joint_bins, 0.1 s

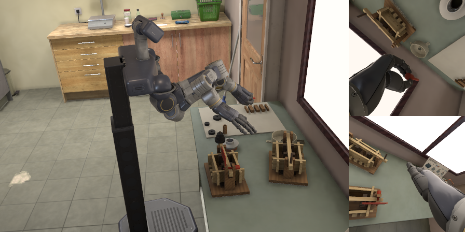R joints -11 106 65 121 -80 -96 -78, 322 -442 1150, 0 0 -100, 85 -53 0, 28, tips 56 104 74, 26 140 101, 5 154 102, -18 144 97, -39 121 88. L joints -67 57 43 84 -52 -74 -100, 582 -34 1078, 76 53 -36, -26 77 59, 12, tips 15 -34 125, 24 -62 125, 6 -59 125, -10 -43 56, -22 -42 51. Torso joints 610. Base. Camera -118 -1617 1908, 15 87 -48, 98 -21 -7

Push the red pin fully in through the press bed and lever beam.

128 128 128 128 128 128 128 74 128 128 128 128 128 128 128 128 128 128 128 128 128 128 128 125 120 125 127 130 134 122 2 128 128 128 128 128 128 128 128 128 128 128 128 128 128 128 128 128 128 128
